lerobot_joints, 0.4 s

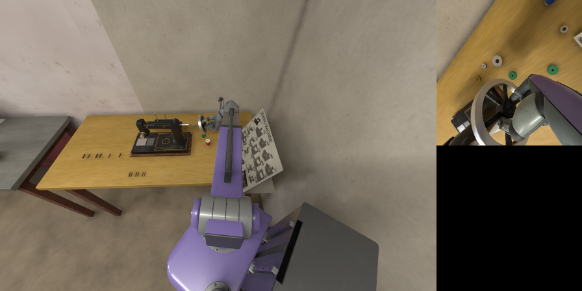R joints 60 82 96 40 -82 65, 489 -424 967, 74 62 -27, -3 -36 -93, 11, tips 16 26 122, 16 69 123, 7 33 70, -8 28 65, -17 32 56. Torso joints 697. Base. Head -55 52. Camera -1 107 1670, 35 -50 -79, -82 -58 0
{"j1.pos": 60.2, "j2.pos": 82.5, "j3.pos": 96.5, "j4.pos": 39.8, "j5.pos": -81.6, "j6.pos": 65.0, "grip.pos": 11, "thumb_x.pos": 15.5, "thumb_y.pos": 25.5, "thumb_z.pos": 121.6, "index_x.pos": 15.5, "index_y.pos": 69.3, "index_z.pos": 123.1, "middle_x.pos": 7.1, "middle_y.pos": 32.8, "middle_z.pos": 70.1, "ring_x.pos": -8.3, "ring_y.pos": 28.1, "ring_z.pos": 64.5, "little_x.pos": -16.9, "little_y.pos": 31.5, "little_z.pos": 56.1, "t1.pos": 696.5, "forward.pos": 0.0, "left.pos": 0.0, "turn_left.pos": 0.0, "pan.pos": -54.9, "tilt.pos": 52.1}

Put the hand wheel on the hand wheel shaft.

{"j1.pos": 58.7, "j2.pos": 79.8, "j3.pos": 89.2, "j4.pos": 54.1, "j5.pos": -85.8, "j6.pos": 70.0, "grip.pos": 0, "thumb_x.pos": 20.5, "thumb_y.pos": 63.4, "thumb_z.pos": 103.6, "index_x.pos": 22.5, "index_y.pos": 26.0, "index_z.pos": 105.0, "middle_x.pos": 7.1, "middle_y.pos": 32.9, "middle_z.pos": 69.9, "ring_x.pos": -8.3, "ring_y.pos": 29.1, "ring_z.pos": 62.5, "little_x.pos": -16.5, "little_y.pos": 31.5, "little_z.pos": 56.8, "t1.pos": 696.8, "forward.pos": -0.1, "left.pos": 0.0, "turn_left.pos": 0.0, "pan.pos": -54.9, "tilt.pos": 52.1}
